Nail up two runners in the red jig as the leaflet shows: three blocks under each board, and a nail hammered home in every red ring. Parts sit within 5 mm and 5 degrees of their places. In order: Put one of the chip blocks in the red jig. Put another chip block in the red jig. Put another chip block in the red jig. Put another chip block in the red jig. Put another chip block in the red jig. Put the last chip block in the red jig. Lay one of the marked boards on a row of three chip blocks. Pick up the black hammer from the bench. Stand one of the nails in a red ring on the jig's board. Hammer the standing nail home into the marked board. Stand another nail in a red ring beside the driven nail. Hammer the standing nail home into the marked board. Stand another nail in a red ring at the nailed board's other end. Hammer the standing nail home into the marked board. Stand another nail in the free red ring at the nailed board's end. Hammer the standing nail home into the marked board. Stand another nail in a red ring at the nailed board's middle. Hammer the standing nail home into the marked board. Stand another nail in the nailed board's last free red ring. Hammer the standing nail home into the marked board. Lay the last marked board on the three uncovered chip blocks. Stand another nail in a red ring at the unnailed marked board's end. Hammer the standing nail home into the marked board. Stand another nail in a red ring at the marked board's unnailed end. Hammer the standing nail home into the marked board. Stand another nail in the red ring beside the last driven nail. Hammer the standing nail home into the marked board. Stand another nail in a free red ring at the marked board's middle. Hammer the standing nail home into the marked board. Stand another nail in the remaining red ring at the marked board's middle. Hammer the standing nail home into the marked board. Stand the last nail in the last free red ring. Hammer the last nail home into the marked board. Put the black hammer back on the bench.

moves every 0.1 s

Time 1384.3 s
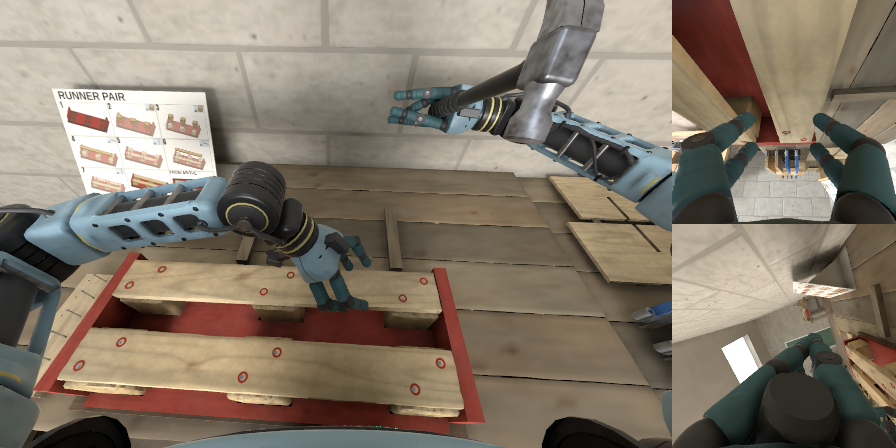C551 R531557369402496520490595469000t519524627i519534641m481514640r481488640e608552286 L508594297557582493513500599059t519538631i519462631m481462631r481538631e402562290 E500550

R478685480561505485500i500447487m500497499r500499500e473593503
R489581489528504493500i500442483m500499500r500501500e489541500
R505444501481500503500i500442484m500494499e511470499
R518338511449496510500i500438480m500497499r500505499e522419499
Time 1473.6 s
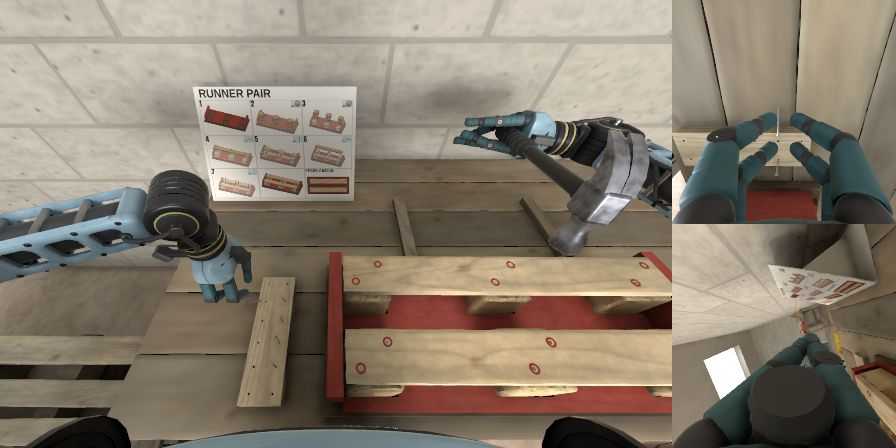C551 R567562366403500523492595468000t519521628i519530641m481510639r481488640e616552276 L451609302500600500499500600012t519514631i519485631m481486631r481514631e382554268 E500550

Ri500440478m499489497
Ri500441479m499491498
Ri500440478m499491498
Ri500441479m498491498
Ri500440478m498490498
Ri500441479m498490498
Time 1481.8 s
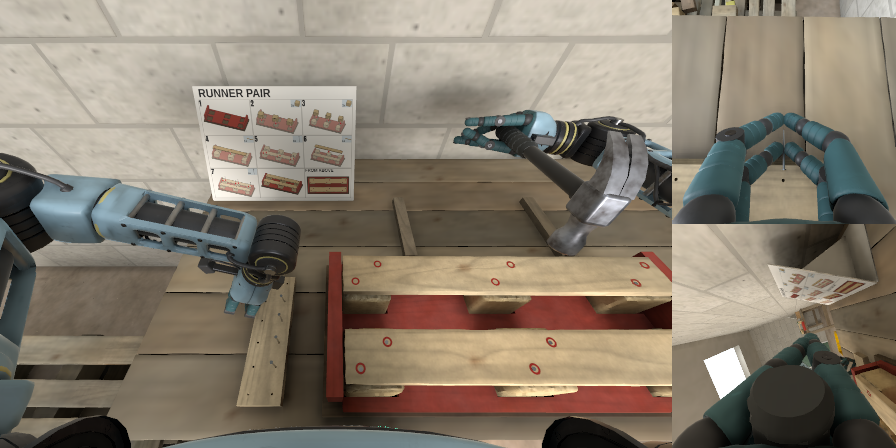C551 R567562366403500523492595468000t519521628i519529641m481506638r481488640e615552276 L451619299451587499498500600000t519507631i519493631m481492631r481508631e406546293 E500550

Ri500440478m498490497
Ri500441479m498491498 L499499499
Ri500440478m498491498
Ri500441479m498491498
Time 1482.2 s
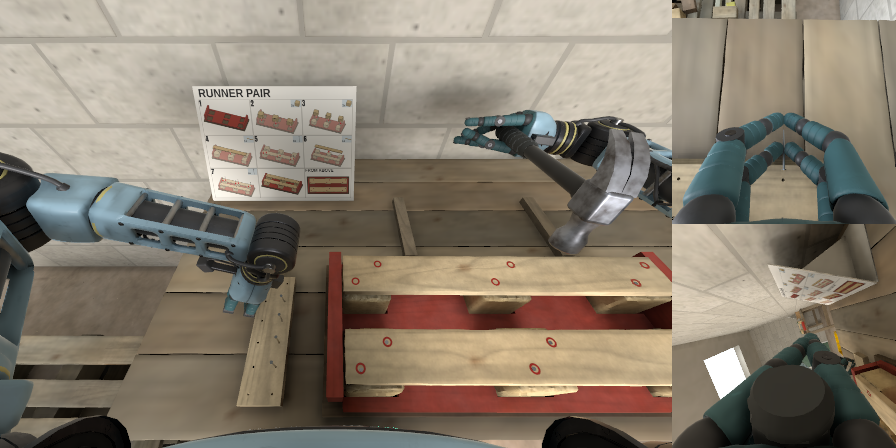C551 R567562366403500523492595468000t519521628i519529641m481507639r481488640e615552276 L451619299451587499498500600000t519507631i519493631m481492631r481508631e406546293 E500550

Ri500440478m498491498
Ri500441479m498491498
Ri500440478m498492498
Ri500441479m498492498
Ri500440478m498491498
Ri500441479m498491498 L499498499
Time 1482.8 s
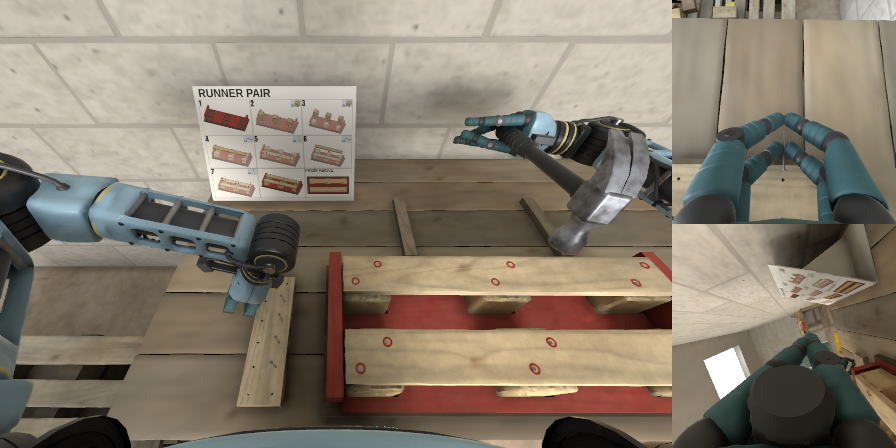C551 R567562366403500523492595468000t519521628i519529641m481511640r481488640e615552276 L451619299451587499498500600000t519507631i519493631m481492631r481508631e406546293 E500550

Ri500440478m498491498 L499493499
Ri500441479m498490498 L499486499
Ri500440478m498489498 L499475499500500499500e498478496
Ri500441479m498489497 L500468498500500497500e496472493
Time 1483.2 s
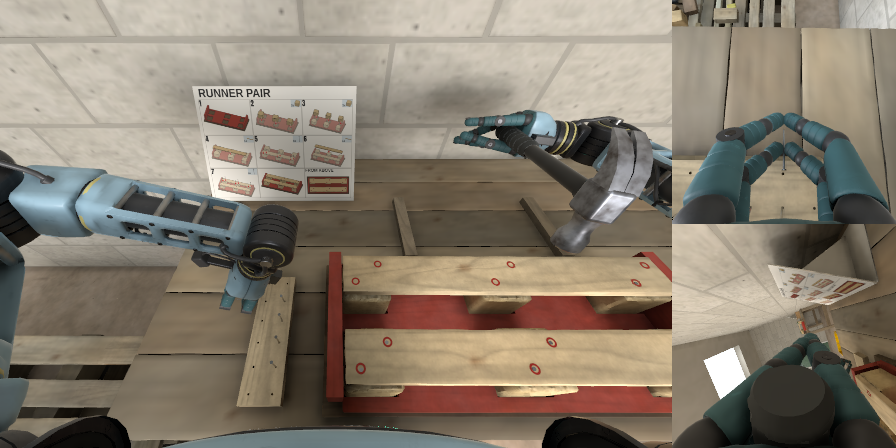C551 R567562366403500523492595468000t519521628i519529641m481514640r481488640e616552276 L451613299451587499498500600000t519507631i519493631m481492631r481508631e405543292 E500550

Ri500440478m498489498 L503465498500500493500
Ri500441479m498489498 L506467498500500488500
Ri500440478m498488498 L509471499500500483500
Ri500441479m498487497 L511475499500500480500
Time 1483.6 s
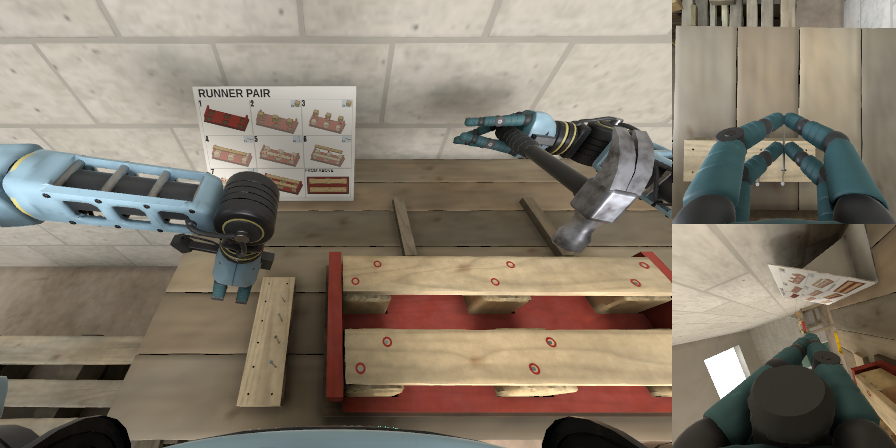C551 R567562366403500523492595468000t519521628i519529641m481515641r481488640e615552276 L454602299465594500498500600000t519507631i519493631m481492631r481508631e400536287 E500550

Ri500440478m498487497 L513477499500500478500
R497498499i500441479m498487497 L514477499500500477500
R490497500i500440478m498486496 L514477499500500476500
R480496501i500441479m498487497 L514478499500500476500
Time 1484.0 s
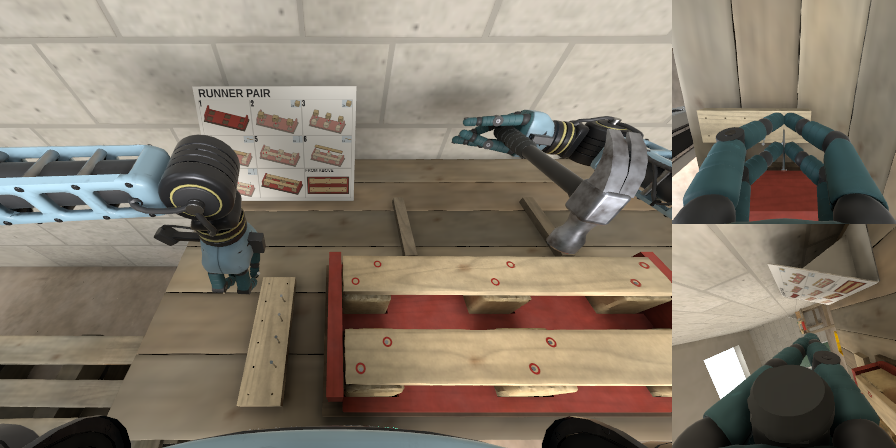C551 R565562366403500523492595468000t519521628i519529641m481509639r481488640e615552277 L460594299492600500498500600000t519507631i519493631m481492631r481508631e391536279 E500550

R465495504i500440478m498488497 L516479499500500476500
R452493506i500441479m498488497 L521482499499501477500
R443492507i500440478m498489497e491496513 L532486500499502478500
R440492507i500441479m498489497e488496515 L544491501499503479500
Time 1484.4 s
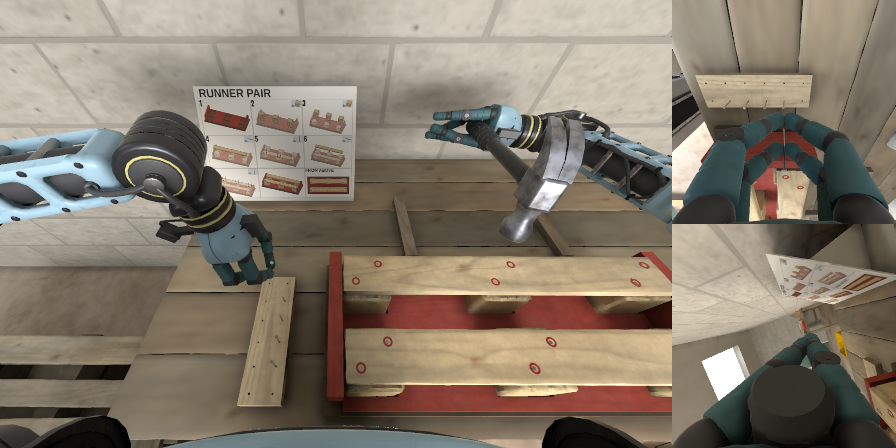C551 R549560368403500523492595468000t519521628i519529641m481509639r481488640e614552279 L470588300519598500500500600000t519507631i519493631m481492631r481508631e387538274 E500550

R440493507i500440478m498489497e486495517 L555495501499504479500
R440492507496500500500i500441479m498490497e483496519 L561499500498505480500
R440492507i500440478m498490498e480495522 L562501500498505481500
R439492507i500441479m498490498e478496522 L558505500499504483500
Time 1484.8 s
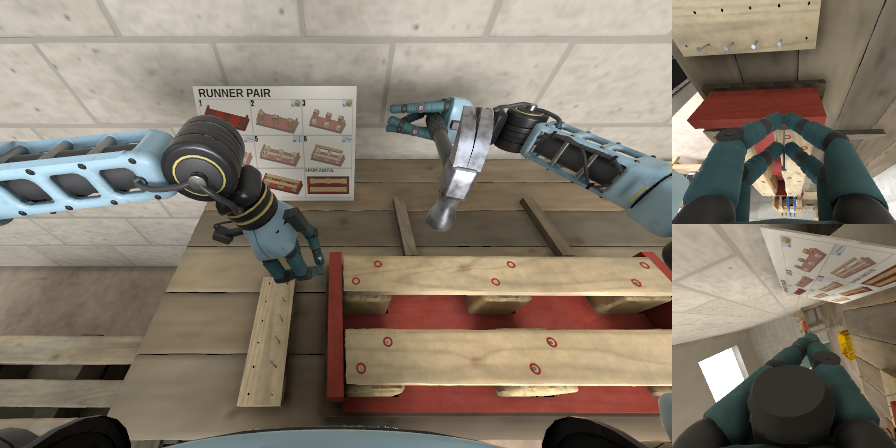C551 R528558371403499522492595469000t519521628i519529641m481510640r481488640e608551285 L491587301541591496506502600000t519507631i519493631m481492631r481508631e393540282 E500550

R439492507i500440478m498491498e475496523 L547511499500502488500
R443493506i500441479m498491498e475496521 L534516498500501493500
R461494504i500440478m498487497e481496515 L519513498
Ri500441479m498486497e490496508
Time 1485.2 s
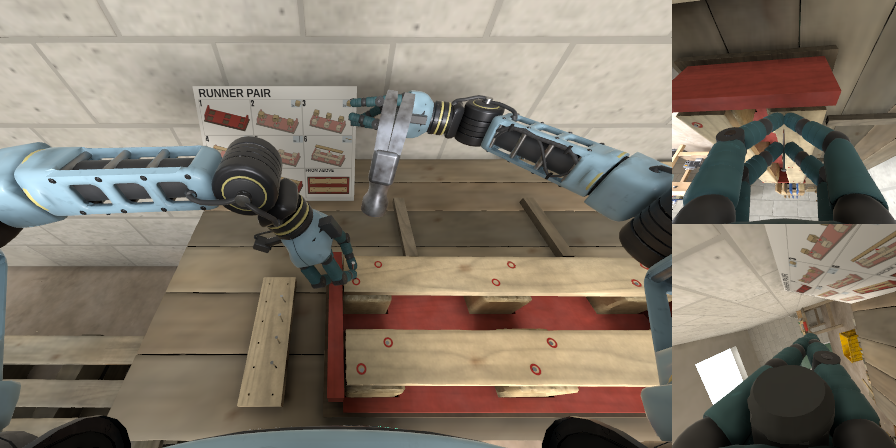C551 R511557373403499523492595469000t519521628i519529641m481513640r481488640e600551292 L503592301548588495507501600000t519507631i519493631m481492631r481508631e401542289 E500550

Ri500440478m498486496e496497503
Ri500441479m498486496e498497502
Ri500440478m498487496e499498501
Ri500441479m498490497e499496502
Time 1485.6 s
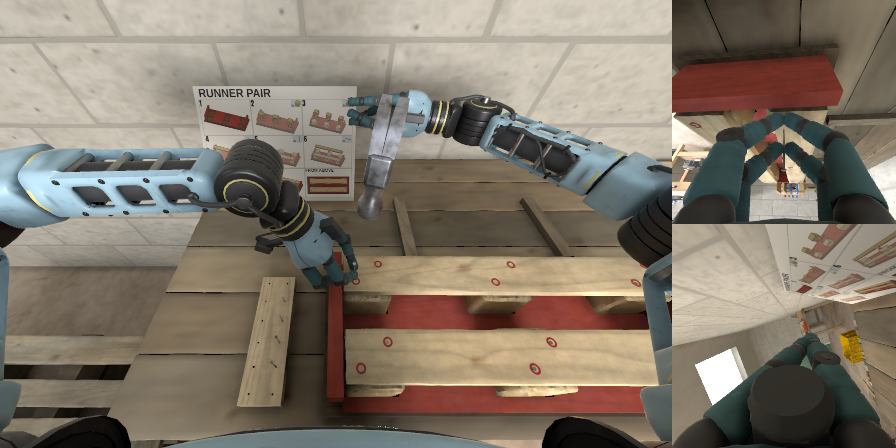C551 R511556373403499523492595469000t519521628i519529641m481507638r481488640e599551292 L503592301548588495507501600000t519507631i519493631m481492631r481508631e401542289 E500550

Ri500440478m498489497
Ri500441479m498490497
Ri500440478m498490497
Ri500441479m498491498
Ri500440478m498492498
Ri500441479m498492498
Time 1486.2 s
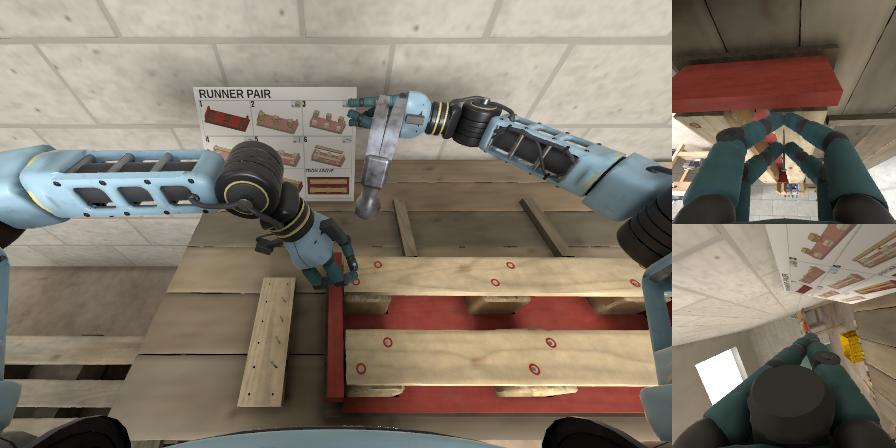C551 R511557373403499523492595469000t519521628i519529641m481508639r481488640e599551292 L503592301548588495507501600000t519507631i519493631m481492631r481508631e401543289 E500550

Ri500440478m498492498
Ri500441479m498492498
Ri500440478m498492498 L501501499501500500500
Ri500441479m498493498 L502503499
Ri500440478m498493499 L503505499502500500500
Ri500441479m498492499 L503506499
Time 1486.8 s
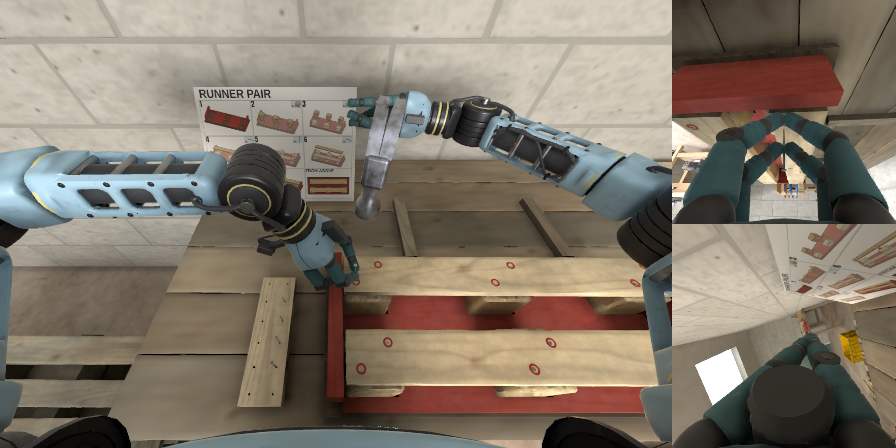C551 R511557373403499523492595469000t519521628i519529641m481509639r481488640e599551292 L503593301548588496507500600000t519507631i519493631m481492631r481508631e402543289 E500550

Ri500440478m498493499 L502507499
Ri500441479m498492498 L501506499
Ri500440478m498489498 L500504499
Ri500441479m498488497
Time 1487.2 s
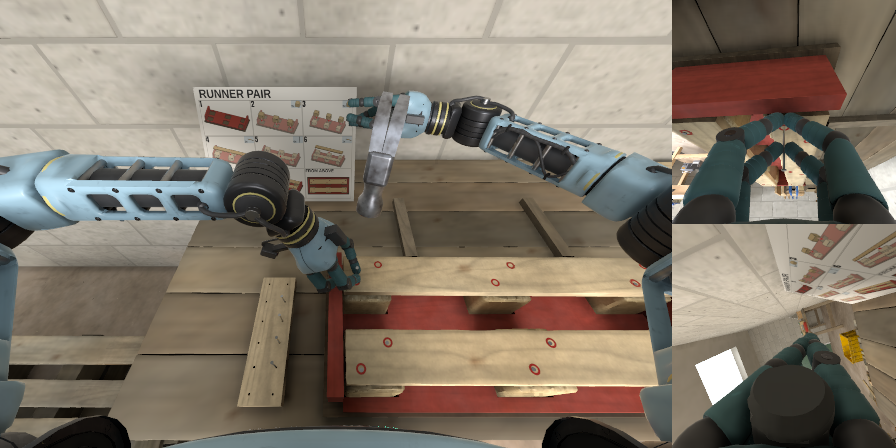C551 R511557373403499523492595469000t519521628i519529641m481515641r481488640e599551292 L504596301548588497507499600000t519507631i519493631m481492631r481508631e402544290 E500550

Ri500440478m498487497
Ri500441479m498488497
Ri500440478m498489498
Ri500441479m498490498
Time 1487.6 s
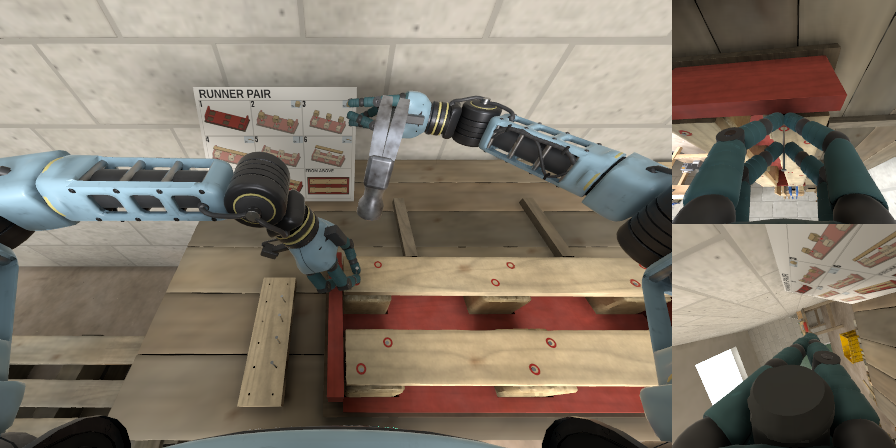C551 R511557373403499523492595469000t519521628i519529641m481511640r481488640e599551292 L504596301548588497507499600000t519507631i519493631m481492631r481508631e402544290 E500550

Ri500440478m498490498
Ri500441479m498490498
Ri500440478m498491498
Ri500442479m498490498
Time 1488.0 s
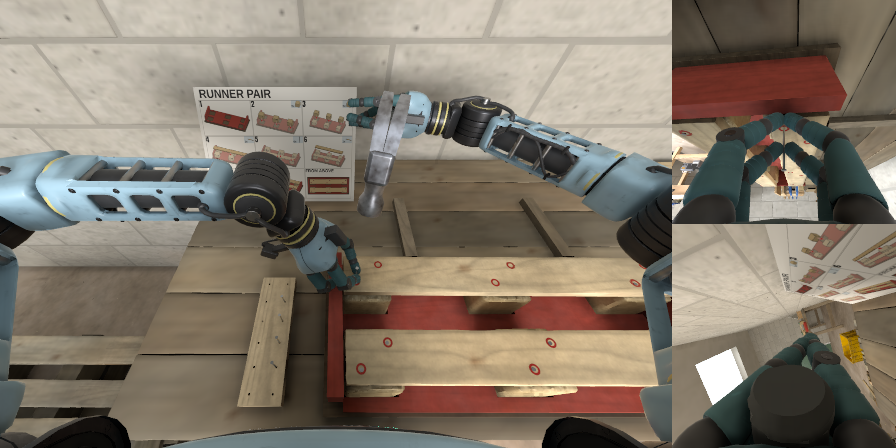C551 R511557373403499523492595469000t519521628i519529641m481514640r481488640e599551292 L504596301548588497507499600000t519507631i519493631m481492631r481508631e402544290 E500550

Ri500440478m498489498
Ri500441479m498489498 L499500498
Ri500440478m498488497
Ri500441479m498488497
Ri500440478m498488497
Ri500441479m498487496
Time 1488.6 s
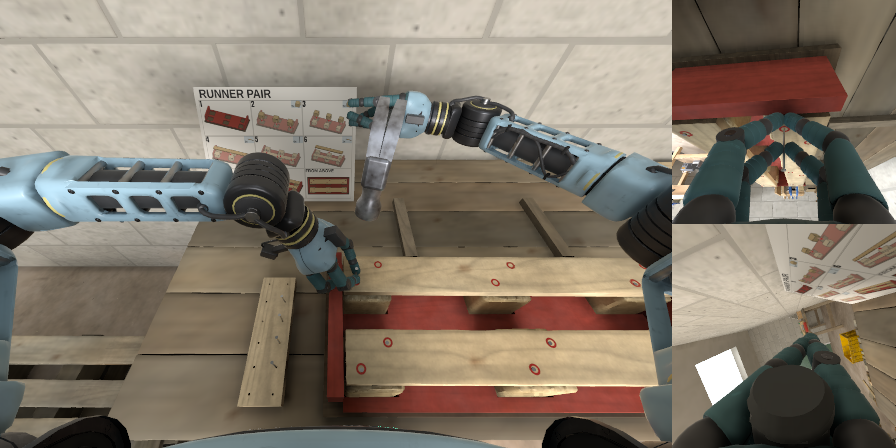C551 R511557373403499523492595469000t519521628i519529641m481510639r481488640e599551292 L504596301548588497507499600000t519507631i519493631m481492631r481508631e402544290 E500550

Ri500440478m498487496
Ri500441479m498487496
Ri500440478m498488497
Ri500441479m498490497
Ri500440478m498490497
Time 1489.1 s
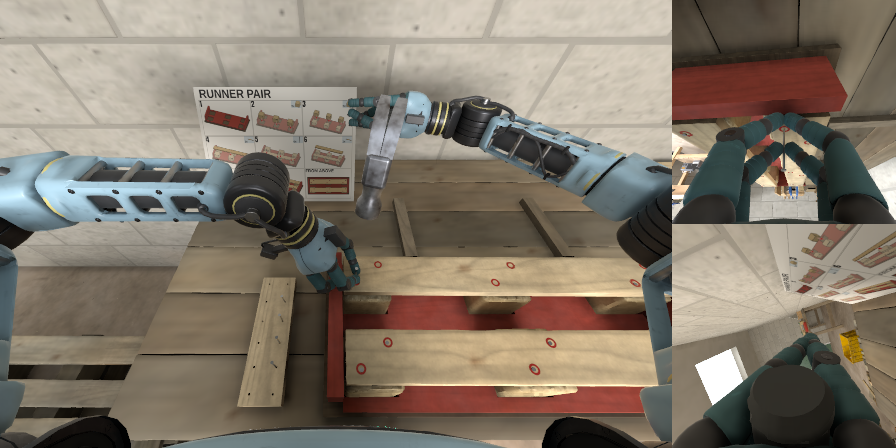C551 R511557373403499523492595469000t519521628i519529641m481505638r481488640e599551292 L504596301548588497507499600000t519507631i519493631m481492631r481508631e402544290 E500550

R502499498495500499500i500441479m498491498
R505507498497500498500i500440478m498492498
R502562499516501494500i500441479m498492498e494533502
R498616500534502489500i500440478m498492498e482564504
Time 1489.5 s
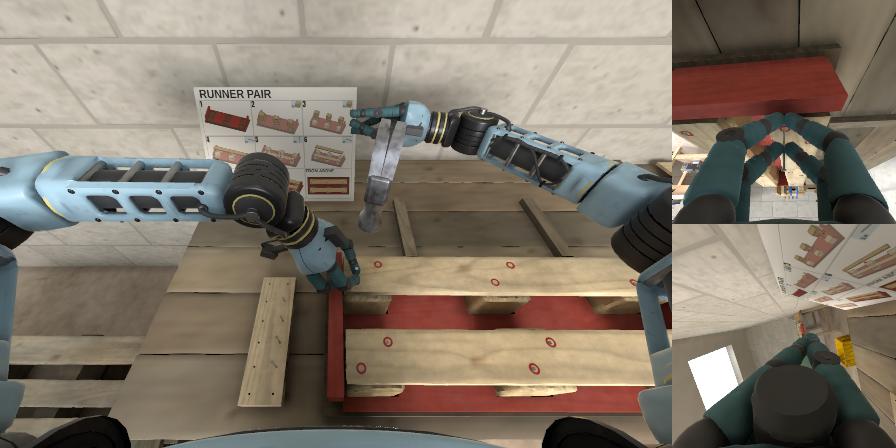C551 R512568374403500523495598480000t519521628i519530641m481505638r481488640e600554293 L504596301548588497507499600000t519507631i519493631m481492631r481508631e402544290 E500550

R497574499520501493500i500441479m498494499e489539503 L500500500
R501479498489500501500i500440478m498496499e504486499
R503416496471499506500i500441480m498497499e513450498
R503416494471499506500i500440478m498496499e509452499
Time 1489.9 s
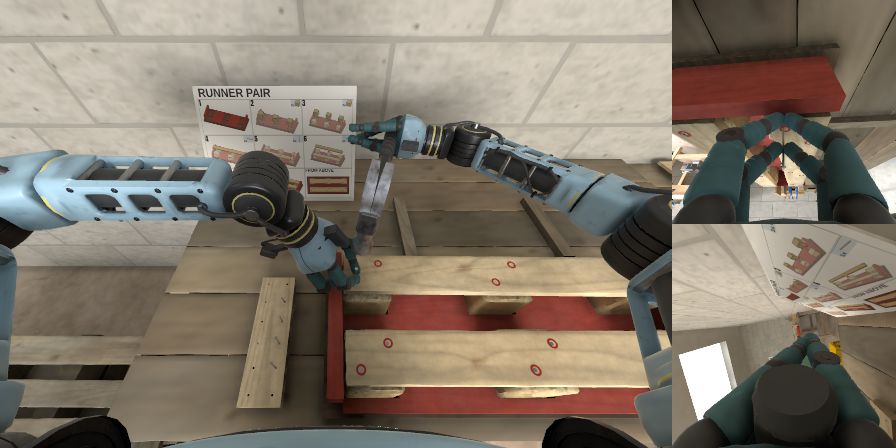C551 R512565373403500523495597478000t519521628i519530641m481509639r481488640e599558292 L504595301548588497507499600000t519507631i519493631m481491631r481508631e402544290 E500550

R501449496479499504500i500441480m498493498e503470500
Ri500440478m498496499e500485501
Rm498495499
R499498499m498495499
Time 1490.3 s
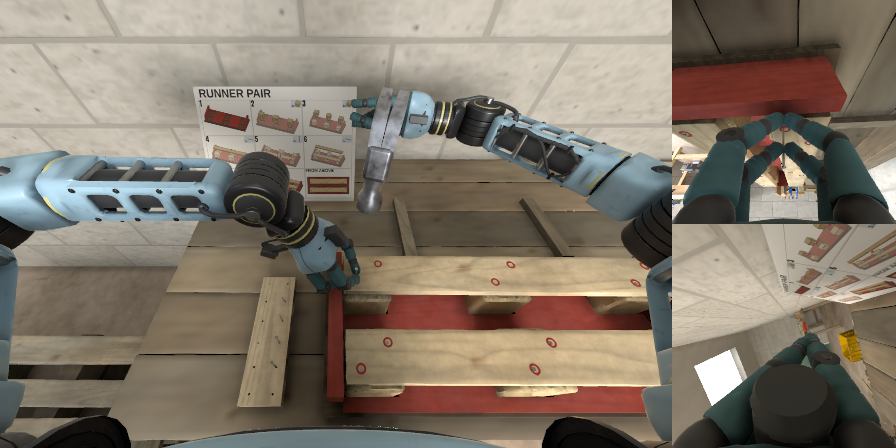C551 R512557373403500523493595468000t519521628i519530641m481512640r481488640e600551292 L504596301548588497507500600000t519507631i519493631m481492631r481508631e402544290 E500550

Rm498494499
Rm498493499
Rm498492498
R503499497m498491498
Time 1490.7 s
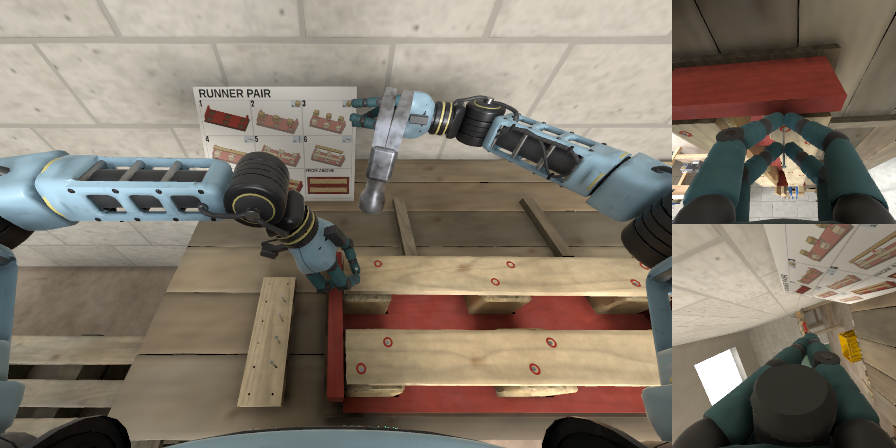C551 R512557373403500523493595469000t519521628i519530641m481513640r481488640e600551292 L504596301548588497507499600000t519507631i519493631m481492631r481508631e402544290 E500550

R509501496m498490498e504498497
R510533496506501497500m498491498e503515497
R504597498528502491500m498490498e491550501
R499605499530502490500m498491498e485555504
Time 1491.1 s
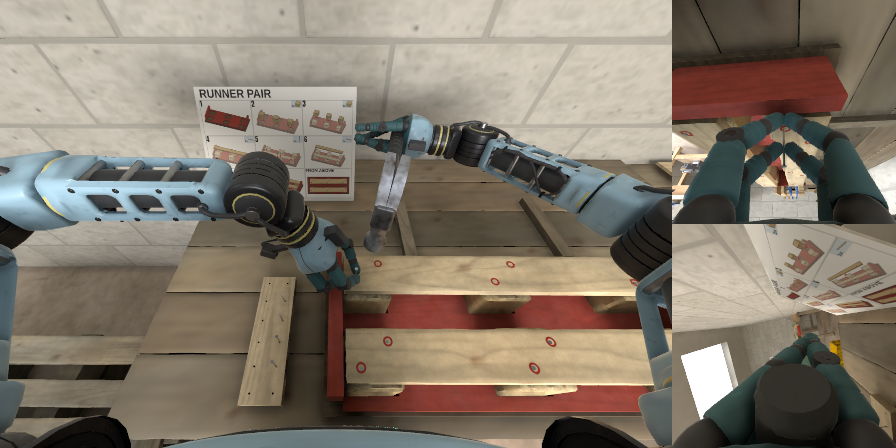C551 R515575373403501524498599488000t519521628i519530641m481508639r481488640e601557291 L504596301548588497507499600000t519507631i519493631m481492631r481508631e402544291 E500550

R499527499505501498500m498494499e497514500
R502440497477500505500m498492498e509467499
R502408495467500507500i500442480m498491498e513448498
R502431494471500505500i500440478m498490498e507459498
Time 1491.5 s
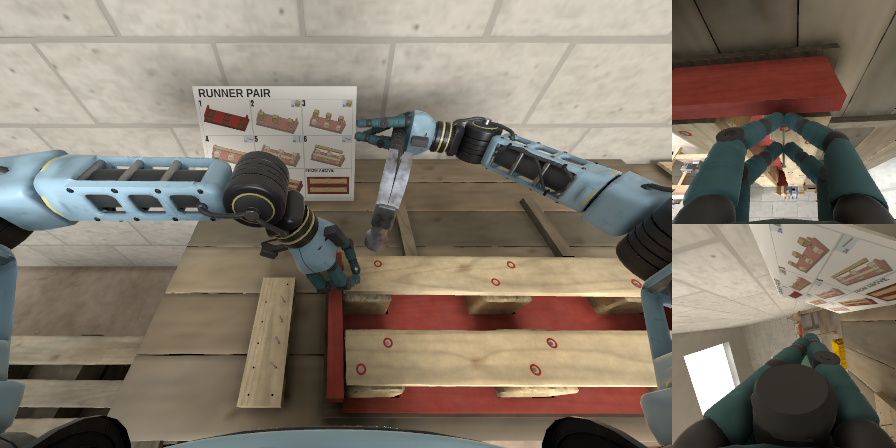C551 R515563372403500523494597476000t519520629i519529641m481513640r481488640e602556291 L504595301548588497507499600000t519507631i519493631m481492631r481508631e402543290 E500550

R501465498m498491498e501479500
Rm498491498e498492502
Rm498491498e498497502
Rm498489497
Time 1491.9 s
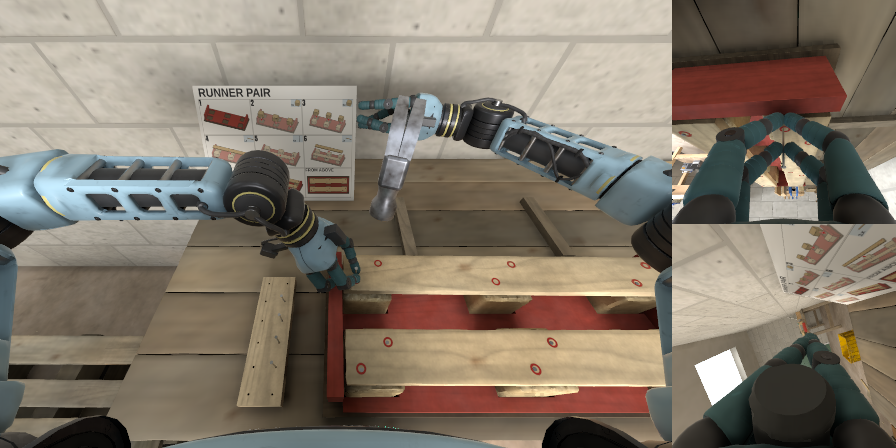C551 R516558372403500523493595469000t519520629i519529641m481512640r481488640e602551290 L504595301548588497507499600000t519507631i519493631m481492631r481508631e402544290 E500550

Rm498488497
Rm498489497
Rm498490497
R494498500m498490497
R488505501497500499500m498490497e491501507
